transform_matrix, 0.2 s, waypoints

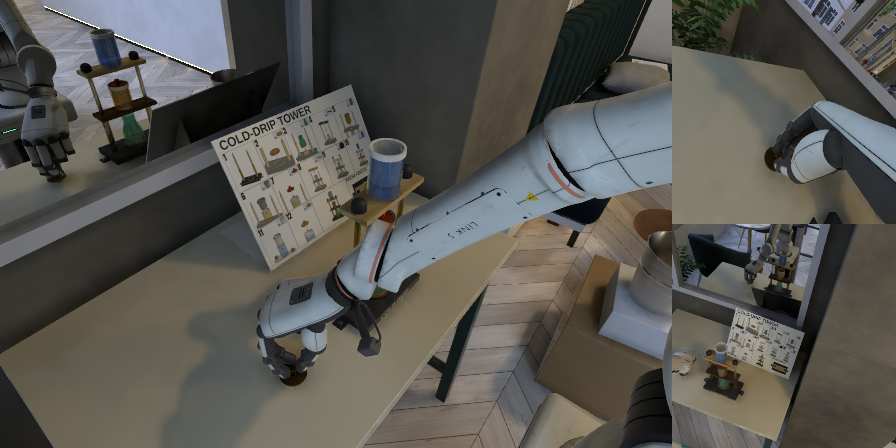R 540 114 28, 1 1 -100, 82 57 2, 1, tips 19 55 177, 35 80 179, 9 74 177, -14 57 86, -30 57 77. Base. Camera 221 393 689, 49 -60 -64, -76 -65 2
matrix: -0.571 0.821 0.015 0.540 0.821 0.571 0.005 0.114 -0.004 0.015 -1.000 0.028; gripper: 0.001; thumb: 0.019 0.055 0.177; index: 0.035 0.080 0.179; middle: 0.009 0.074 0.177; ring: -0.014 0.057 0.086; little: -0.030 0.057 0.077
base: 0.000 0.000 0.000

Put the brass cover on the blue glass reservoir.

matrix: -0.570 0.821 0.015 0.541 0.821 0.570 0.005 0.113 -0.004 0.016 -1.000 0.045; gripper: 0.000; thumb: 0.023 0.062 0.175; index: 0.033 0.072 0.177; middle: 0.009 0.074 0.176; ring: -0.015 0.058 0.083; little: -0.030 0.058 0.075
